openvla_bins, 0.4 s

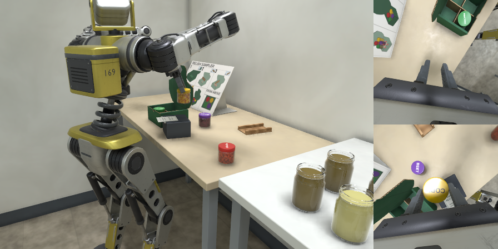R -18 -163 1237, 38 88 28, -6 33 -94, 59. L -207 -319 1575, 14 97 17, -72 22 -66, 29. Base. Camera 1250, 0 -95 -32

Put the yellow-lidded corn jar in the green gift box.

106 129 178 127 150 136 103 128 128 128 128 128 128 67 128 128 128
